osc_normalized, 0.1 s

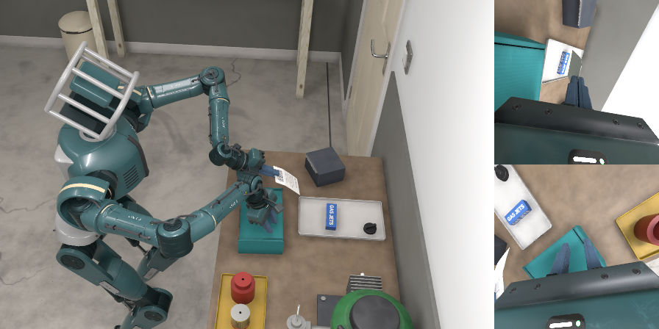R 573 -105 153, 34 1 -94, -35 -93 -14, 27. L 573 83 192, 85 14 -51, 50 8 86, 0. Base. Camera 577 -1166 1547, -5 69 -73, 100 9 1

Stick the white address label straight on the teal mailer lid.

[0.018, -0.007, 0.001, -0.045, -0.003, 0.109, 0.51, -0.092, -0.111, -0.007, 0.003, -0.003, -0.039, 0.95, 0.000, 0.000, 0.000]
